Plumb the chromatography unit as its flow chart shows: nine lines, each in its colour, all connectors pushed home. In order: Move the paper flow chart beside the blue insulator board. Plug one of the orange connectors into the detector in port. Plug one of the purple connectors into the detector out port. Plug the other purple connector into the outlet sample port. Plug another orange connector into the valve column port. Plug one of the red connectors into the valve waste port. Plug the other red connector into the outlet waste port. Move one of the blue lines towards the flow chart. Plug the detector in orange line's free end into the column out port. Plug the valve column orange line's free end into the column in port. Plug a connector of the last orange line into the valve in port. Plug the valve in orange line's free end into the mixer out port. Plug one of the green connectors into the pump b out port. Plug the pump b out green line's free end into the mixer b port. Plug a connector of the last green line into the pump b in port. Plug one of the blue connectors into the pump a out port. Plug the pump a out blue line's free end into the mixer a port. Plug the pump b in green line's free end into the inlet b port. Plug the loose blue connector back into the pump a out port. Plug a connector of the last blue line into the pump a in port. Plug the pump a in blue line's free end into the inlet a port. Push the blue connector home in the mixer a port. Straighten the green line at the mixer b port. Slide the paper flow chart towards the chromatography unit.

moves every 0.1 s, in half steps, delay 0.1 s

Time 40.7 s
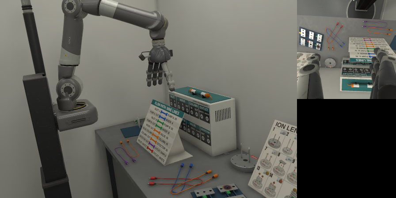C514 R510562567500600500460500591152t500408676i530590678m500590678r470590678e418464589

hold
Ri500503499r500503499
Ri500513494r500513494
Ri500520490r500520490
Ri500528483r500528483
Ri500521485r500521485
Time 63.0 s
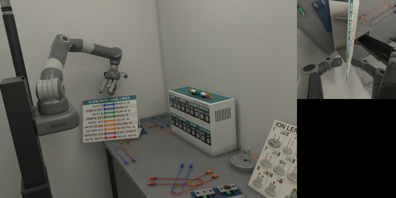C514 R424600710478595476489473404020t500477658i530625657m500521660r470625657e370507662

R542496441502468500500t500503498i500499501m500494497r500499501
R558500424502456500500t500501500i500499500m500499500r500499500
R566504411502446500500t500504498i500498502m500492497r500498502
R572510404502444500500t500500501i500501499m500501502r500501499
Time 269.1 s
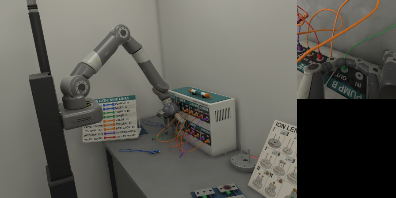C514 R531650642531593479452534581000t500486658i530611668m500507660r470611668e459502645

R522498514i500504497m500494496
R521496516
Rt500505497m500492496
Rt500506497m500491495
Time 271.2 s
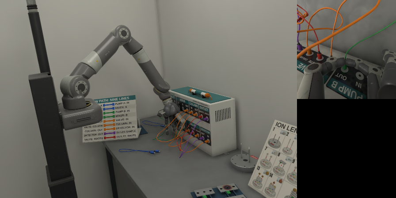C514 R531651643531593479452534581000t500485659i530608669m500507661r470608669e460503645

Rt500515491i500498502m500478485r500498501
R520496524
Rt500516490i500498501m500477484r500498501
hold
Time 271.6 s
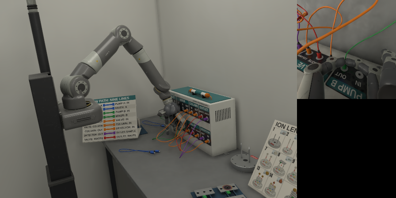C514 R532650643530593479453534581000t500485659i530606671m500506661r470606671e460503645

Rt500517489i500498501m500476482r500498501
hold
Rt500518488i500498501m500475481r500498501
hold
Rt500519488i500498501m500473480r500498501
R520496524
R519494526t500520486i500497501m500472478r500497501
hold
R522496525t500521485i500498501m500471476r500498501
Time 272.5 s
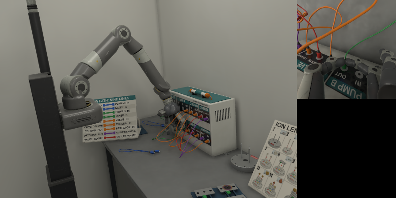C514 R532650644530593478453534581000t500485659i530601673m500506661r470601673e460503645

hold
Rt500522485i500498501m500470475r500498501
hold
Rt500523484i500498501m500469474r500497502
hold
Rt500524483i500498501m500468472r500497502
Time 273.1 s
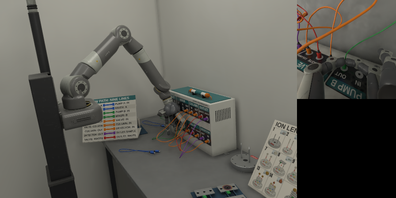C514 R532650644530593478453534581000t500485659i530598674m500506661r470599674e460503645

R520496524
R511498514i500497501m500467472r500497501
R504500503i500498501r500498501
R502500502t500518487i500506497m500476480r500506497
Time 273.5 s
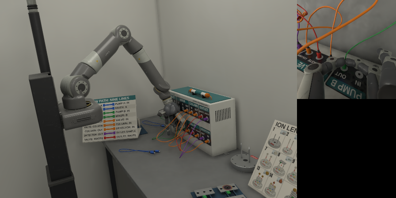C514 R532650643531593479452534581000t500485659i530596675m500506661r470596676e460503645

R502500502t500505495i500519489m500495493r500517491
Rt500496499i500523486m500509499r500526483
Rt500495499i500520486m500511499r500522484
Rt500494500i500513490m500512501
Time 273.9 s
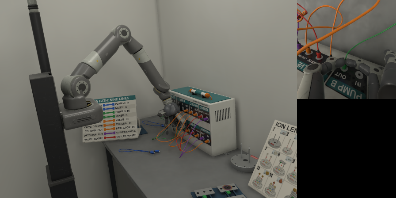C514 R532651643531593480452534581002t500485658i530615664m500510659r470616664e460503645

Rt500495500m500506501
hold
R502498500t500497500m500499500
R495490505
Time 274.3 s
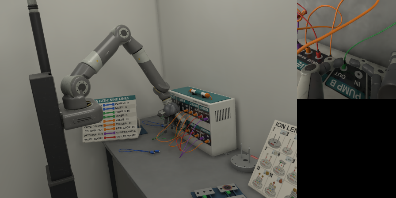C514 R532651644532593480451534580015t500480657i530624657m500518660r470624657e459502645

R486482511
R471474523502494502500t500500501
R460470539503488505500t500502500
R451476566506478509500t500502500e481470484
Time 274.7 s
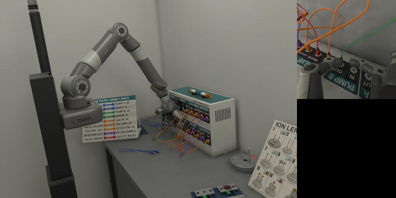C514 R527646648531593482448533579015t500479658i530624657m500517660r470624657e456499645

R446488589507466516500e496478477
R442502601507460518500
R441512607508458520500
R435516606506460520500
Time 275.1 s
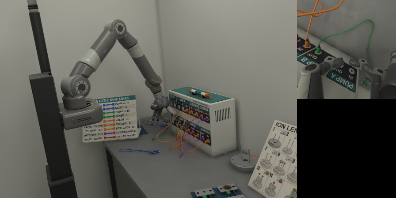C514 R515645668524597494426522564013t500480658i530624657m500517660r470624657e454494641

R431516603505464517500
R438512602505464517500
R455506597503464519500
R497500579501466518500
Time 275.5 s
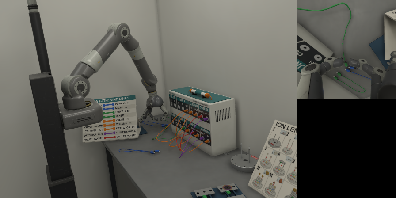C514 R500647691511599502409510540013t500480658i530625657m500517660r470624657e459498641

R535500560501468516500
R556510539502474513500
R557520523500482510500
R539528511499488506500
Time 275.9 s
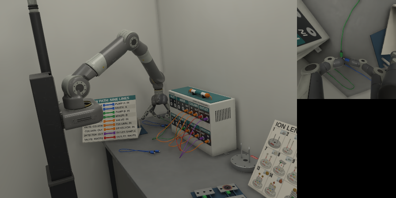C514 R508649703500600502402499519013t500480658i530625657m500517660r470625657e470510640

R522530504502494502500
R508524502502498500500
R504514499
R500508500
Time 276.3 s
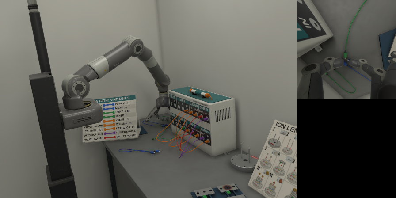C514 R512654704497600502401497515013t500480658i530625657m500517660r470624657e475519640

hold
hold
hold
R499508494m500499500
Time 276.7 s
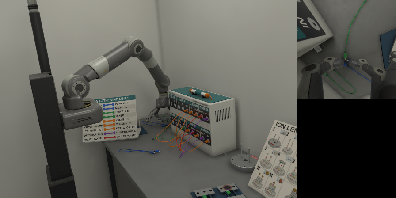C514 R512655704497600502401497515013t500480658i530625657m500517660r470625657e475519641

R498518491t500503499i500497503m500495498r500497503
R498532489t500501500i500500501m500499500r500500501
R498542491t500503499i500496503m500495498r500496503
R499546496t500501500i500501499m500499500r500500499
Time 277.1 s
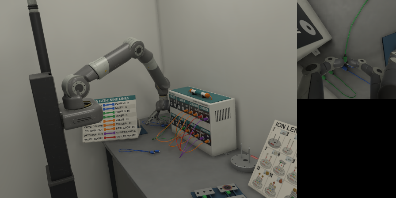C514 R511660702497600502401497515010t500482657i530624658m500514659r470624657e476521641

R498542498t500503499i500499501m500495498r500499501
R500532498t500500501i500503497m500502502
R500522498t500500501i500505496r500505496
Rm500503502r500504496
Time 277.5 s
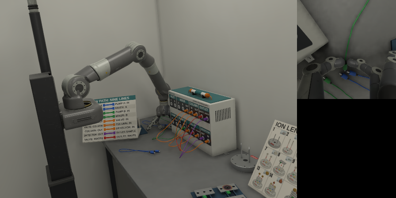C514 R511669702497600502401497515006t500483657i530621661m500512659r470621660e478527642

R500502500r500503497
Rr500503497
Rt500504500i500502498m500496500
Rt500505500m500495500
Rt500505500m500495500
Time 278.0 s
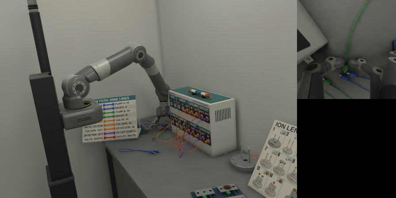C514 R511669702497600502401497515007t500484658i530623659m500514660r470621660e478528643

Rt500504500m500495500
Rt500501499i500502498m500495498r500503497
Rt500505497i500498501m500491495r500499501
Rt500504498i500496503m500493496r500496503
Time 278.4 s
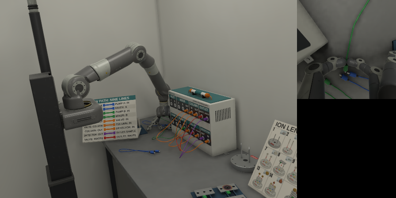C514 R511669702497600502401497515000t500487658i530622660m500510661r470621660e478528643

Rt500503498
hold
Rm500494497r500497502
Rr500496503
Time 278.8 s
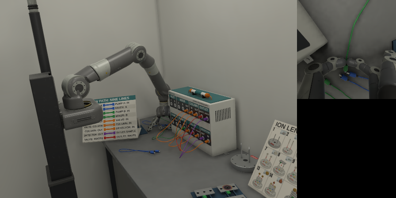C514 R511669702497600502401497515000t500487658i530615665m500510661r470617663e478528642

R500498500
R500490500i500502499r500496502
R498478500
R488460498
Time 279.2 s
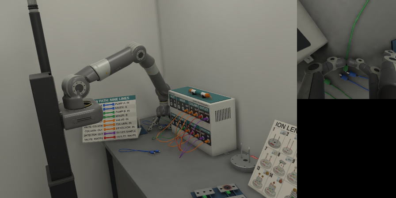C514 R511669702497600502401497515000t500487658i530614666m500510661r470613666e478528642

R475448493500502498500
R454446485498506498500
R436452473498510498500e455424500
R445464459499516494500e454428497
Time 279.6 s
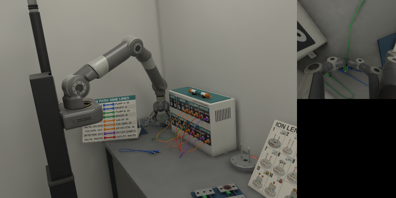C514 R505658700499600502401498517000t500487658i530617664m500510661r470611667e474516640

R468470445498522491500e457436492
R506460426496532489500
R539446414494540487500
R556436411493542484500
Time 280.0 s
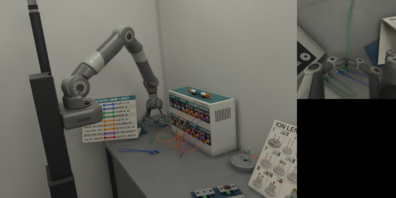C514 R499650688506600501406505534000t500487658i530617664m500510661r470611667e463501639

R557430413491544484500
R551424416488546486500
R542422416487546485500
R537422413487546485500
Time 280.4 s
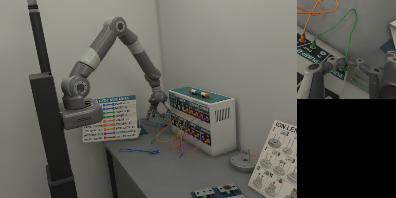C514 R511635668517598492424518563000t500487658i530617664m500510661r470611667e454489633

R531428410486546487500
R533450421487536491500
R539474434489524496500
R540496451491516496500
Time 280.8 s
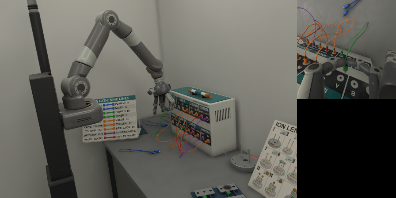C514 R518620649521595478450530581000t500487658i530617664m500510661r470611667e447482629

R535510464494508499500
R527510477
R517508487
R507504495500500498500
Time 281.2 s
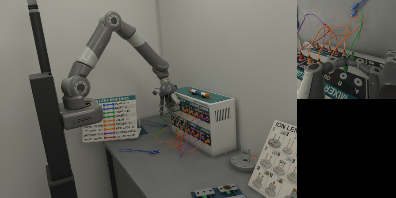C514 R526620640519594472457534584000t500487658i530617664m500510661r470611667e451484629

hold
hold
R500500500
hold
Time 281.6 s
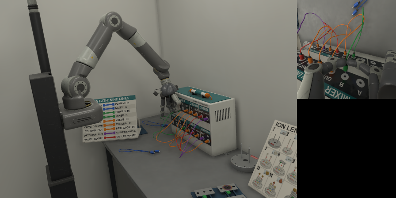C514 R527621640520594472457534584000t500487658i530617664m500510661r470611667e451485629

R506498503
R509494506
R513496507
R513500507
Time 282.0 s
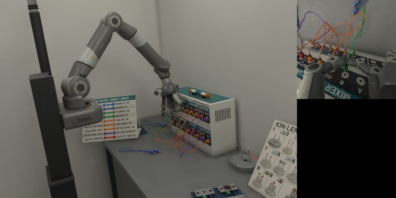C514 R528620641520594472457534584000t500487658i530617664m500510661r470611667e452485629

R509504504
R510504502
R508502502
R507500503
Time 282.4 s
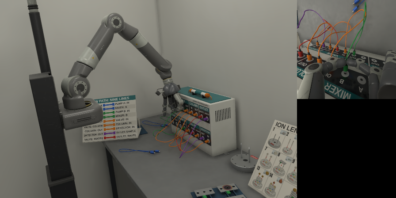C514 R530621641520594472457534584000t500487658i530617664m500509661r470611667e453486630

R506498503503498496500
R501494504503494493500t500503498i500499501m500495497r500500501
R499490504504492489500t500504498i500498501m500494496r500499502
R499490506506490489500m500493496r500496503
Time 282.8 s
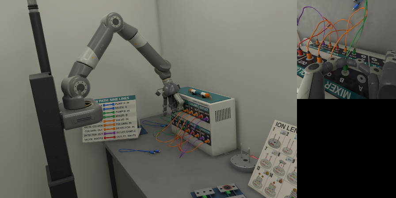C514 R531620642524594474456534583000t500487658i530617664m500508660r470612667e452486630

R498492508506492491500t500505497i500498502
R501492506505494493500i500493504m500492495r500498501
R501494504503496494500t500506496i500492505m500491495r500496502
Rt500507495m500490494r500495503
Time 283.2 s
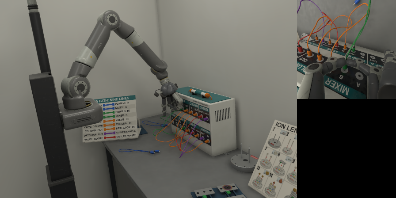C514 R530619642531593479454534582000t500487659i530611668m500509660r470608670e449483629

Rt500508495i500492505m500489493r500494503
Ri500492505m500488493r500494503
Ri500492504r500494503
Rr500494503
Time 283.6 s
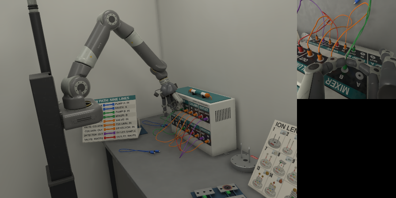C514 R530619642531593479455534582000t500487659i530601673m500509660r470601673e448482629

Rt500510494i500499500m500486492r500499500
R505496505500498500500i500505497m500485491r500505497
R507496507500496500500t500511493i500507496r500509495
R511496508500494500500i500507496m500484490r500508496
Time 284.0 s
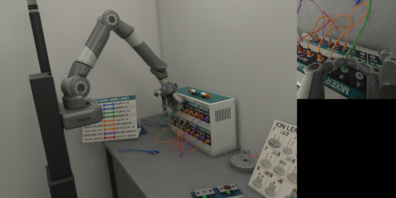C514 R530619642531593479454534582000t500487659i530601673m500508660r470600673e448482629

R514496511t500512492i500505497m500483489r500506497
R518496512500496500500
R520496512t500513492i500502499m500482488
R520494514
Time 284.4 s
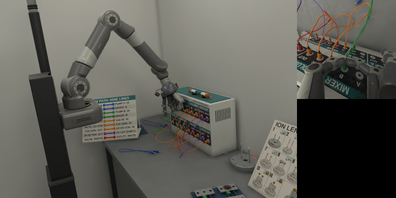C514 R531619643530593479452534581000t500487659i530607670m500508660r470607670e449483628

R521494516t500513491m500480487r500499500
Rt500514491i500499501
Ri500498501m500479486r500499501
hold
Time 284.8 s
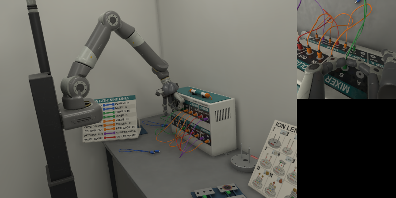C514 R532619643530593479452534581000t500487659i530607670m500509660r470606670e450483629

Rt500515490i500498501m500477485r500498501
R518496514
Rt500516489i500498501m500476483r500498501
hold
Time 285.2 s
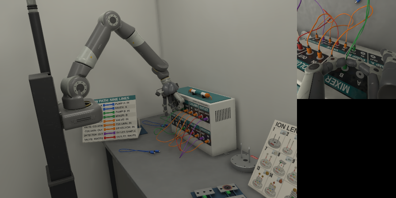C514 R532619643530593479452534581000t500487659i530605671m500509660r470604671e450483629

Rt500517488i500498501m500475482r500498501
R517498516
R517500518t500518488i500498502m500474481r500498501
hold
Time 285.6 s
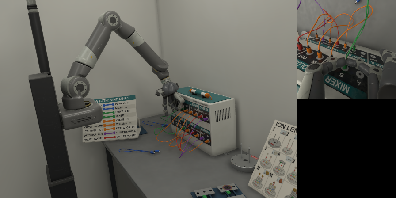C514 R532619643530593479452534581000t500487659i530603672m500509660r470603672e450483629

Rt500519487i500497502m500472480r500498501
hold
Rt500520486m500471478r500498501
hold
Rt500521485i500498501m500470477r500498501
hold
Ri500497501m500469476r500497502
hold
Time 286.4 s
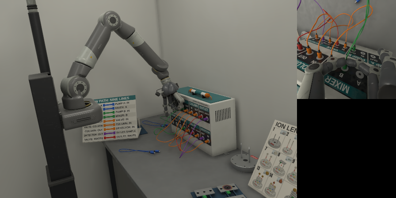C514 R532619643531593479453534581000t500487659i530599674m500508661r470599674e450484629

R510500510t500522484i500498501m500468474r500497501
R504500503r500498501
R502500500t500517488i500505497m500475481r500505497
Rt500505494i500517490m500492492r500516491
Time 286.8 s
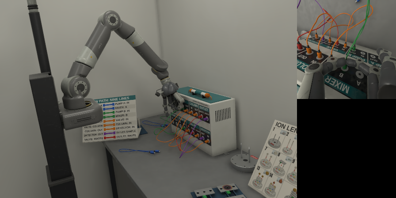C514 R532619643531593479452534581000t500487659i530597675m500508661r470597675e449483629

Rt500495499i500521487m500506499r500522487
R502500502t500493500i500517489m500509500r500520487
Rt500493500i500513490m500511501r500513489
Rt500494500i500508493m500506501
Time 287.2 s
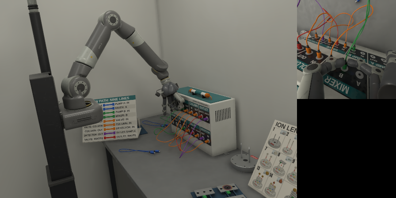C514 R532619643531593480451534581007t500483658i530618662m500514660r470620661e449483628

Rt500495500m500502500r500504496
Rt500498500m500499500r500503497
R494496501t500501500r500503497
R489488506
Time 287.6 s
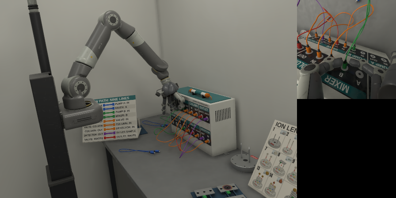C514 R532619643531593480451534580016t500479658i530624657m500517660r470620661e449483628

R479484516502496500500r500503497
R468484529502492502500t500501500r500506495
R458494551504482503500
R449510576506472503500r500505496
